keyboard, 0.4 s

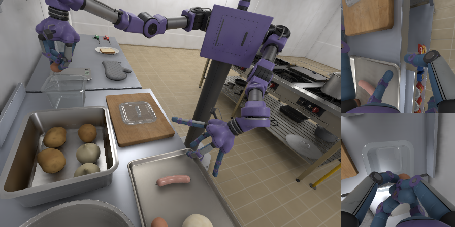R -412 316 658, -15 99 -9, -84 -8 53, 34, tips 0 -9 175, -14 0 154, -1 45 192, 25 0 113. L 179 489 451, -61 79 7, 36 19 91, 45, tips 0 33 179, 144 0 159, 0 -32 179, -144 0 159. Camera 510, 11 58 80, 98 -18 0

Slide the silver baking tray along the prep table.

R> d8 f51 s1 k2 q1 l2 x15 L> x14 thumb 0 -8 1 middle 0 7 0
